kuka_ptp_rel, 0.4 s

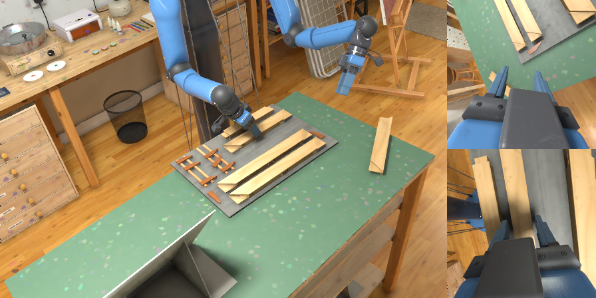R joints 3 -7 112 29 -106 -88, 381 -126 50, -2 47 -88, 100 5 0, 56. L joints 9 17 100 40 -108 -124, 553 151 165, 15 -60 -79, -71 49 -51, 55. Torso joints 722. Base. Camera 1387 -829 1028, -66 38 -65, 58 81 -11

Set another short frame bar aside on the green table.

R: PTP_REL {A1 -0.85, A2 -0.43, A3 -3.22, A4 -0.45, A5 3.59, A6 -1.05}
